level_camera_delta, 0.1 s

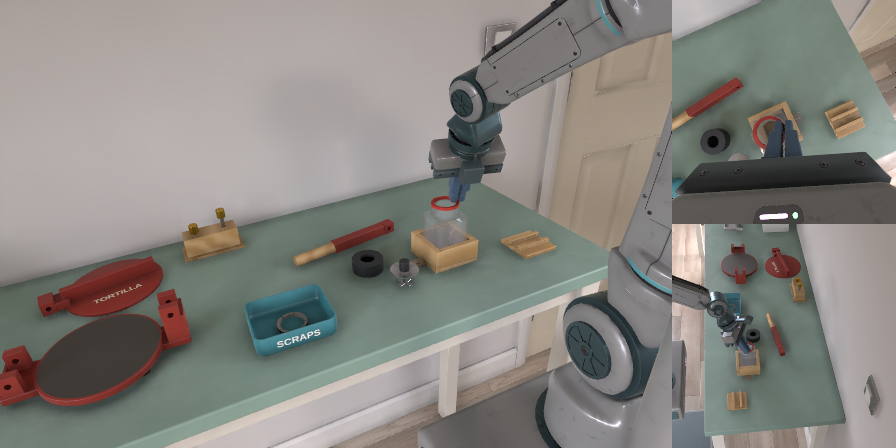R 190 364 747, -1 90 43, 100 -1 4, 3. Camera 494, -4 48 88, 100 8 0

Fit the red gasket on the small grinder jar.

R500500501500500501497
